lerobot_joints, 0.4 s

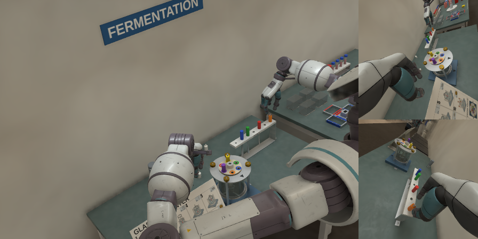R joints 70 48 -48 61 99 -84 -76, 767 -436 223, 0 0 -100, 18 98 0, 18, tips 22 31 153, 23 85 155, 8 54 93. L joints 82 71 -71 122 82 -56 2, 580 243 332, 0 1 -100, -67 74 1, 30, tips 22 -33 153, 34 -84 155, 9 -83 154. Torso joints 543. Base. Camera -386 929 1378, 70 -46 -55, -61 -78 -12
{"right_j1.pos": 70.1, "right_j2.pos": 48.2, "right_j3.pos": -47.6, "right_j4.pos": 60.7, "right_j5.pos": 99.4, "right_j6.pos": -84.4, "right_j7.pos": -76.5, "right_grip.pos": 15, "right_thumb_x.pos": 21.7, "right_thumb_y.pos": 30.9, "right_thumb_z.pos": 153.0, "right_index_x.pos": 22.9, "right_index_y.pos": 85.1, "right_index_z.pos": 154.6, "right_middle_x.pos": 8.4, "right_middle_y.pos": 54.5, "right_middle_z.pos": 92.9, "left_j1.pos": 81.6, "left_j2.pos": 71.2, "left_j3.pos": -71.2, "left_j4.pos": 121.9, "left_j5.pos": 82.0, "left_j6.pos": -55.9, "left_j7.pos": 2.2, "left_grip.pos": 26, "left_thumb_x.pos": 21.5, "left_thumb_y.pos": -32.7, "left_thumb_z.pos": 153.3, "left_index_x.pos": 34.1, "left_index_y.pos": -83.5, "left_index_z.pos": 154.6, "left_middle_x.pos": 9.4, "left_middle_y.pos": -83.5, "left_middle_z.pos": 154.1, "t1.pos": 543.1, "forward.pos": 0.0, "left.pos": 0.0, "turn_left.pos": 0.0}

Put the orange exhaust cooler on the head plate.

{"right_j1.pos": 69.0, "right_j2.pos": 47.3, "right_j3.pos": -47.5, "right_j4.pos": 59.4, "right_j5.pos": 98.9, "right_j6.pos": -83.4, "right_j7.pos": -78.5, "right_grip.pos": 15, "right_thumb_x.pos": 21.9, "right_thumb_y.pos": 30.9, "right_thumb_z.pos": 152.9, "right_index_x.pos": 22.8, "right_index_y.pos": 85.3, "right_index_z.pos": 154.6, "right_middle_x.pos": 8.2, "right_middle_y.pos": 54.5, "right_middle_z.pos": 92.8, "left_j1.pos": 81.6, "left_j2.pos": 71.1, "left_j3.pos": -71.2, "left_j4.pos": 121.9, "left_j5.pos": 82.0, "left_j6.pos": -55.9, "left_j7.pos": 2.2, "left_grip.pos": 26, "left_thumb_x.pos": 21.3, "left_thumb_y.pos": -32.5, "left_thumb_z.pos": 153.3, "left_index_x.pos": 33.3, "left_index_y.pos": -84.0, "left_index_z.pos": 155.1, "left_middle_x.pos": 8.8, "left_middle_y.pos": -83.4, "left_middle_z.pos": 153.8, "t1.pos": 543.0, "forward.pos": 0.0, "left.pos": -0.1, "turn_left.pos": 0.0}
